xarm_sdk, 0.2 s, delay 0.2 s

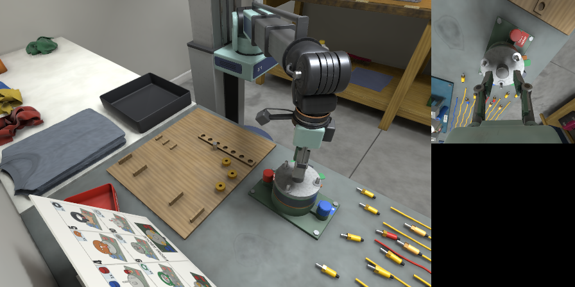R 616 -575 141, -1 0 -100, -46 89 0, 41. Camera 762 -977 581, -53 51 -68, 73 68 -6
arm.set_servo_cartesian([615.7, -575.0, 141.5, 179.8, -0.3, -152.8])
arm.set_gripper_position(364)

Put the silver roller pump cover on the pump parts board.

arm.set_servo_cartesian([619.3, -574.0, 114.0, 180.1, 0.2, -150.1])
